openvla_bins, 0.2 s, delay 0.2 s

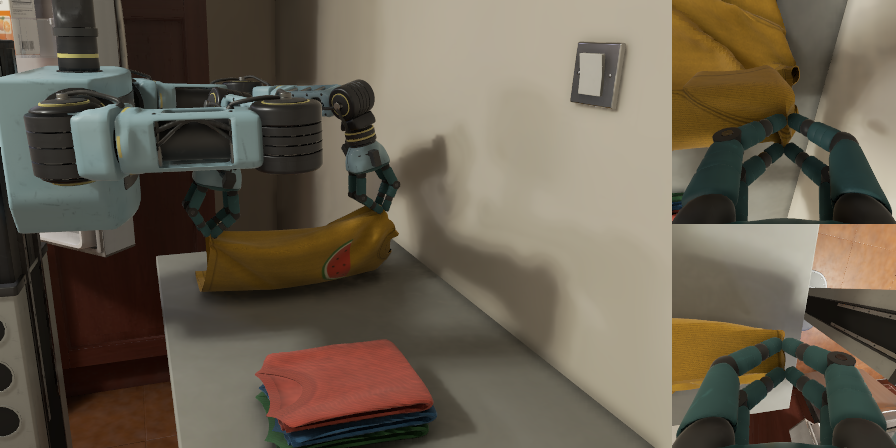R -235 8 1099, -23 94 25, -89 -10 -45, 0, tips 19 -9 128, 19 5 127, -19 8 129, -19 -6 128. L 85 -38 1231, 25 91 33, 88 -36 33, 0, tips 19 10 129, 19 -5 127, -19 -8 128, -19 8 129. Base. Camera 1292, 2 -95 -30

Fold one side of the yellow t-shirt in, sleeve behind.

129 134 125 126 129 128 0 128 128 128 128 128 128 128 128 128 128 128 128 130 134 124 128 129 128 0 128 128 128 128 128 128 128 128 128 128 128 128 128 128 128
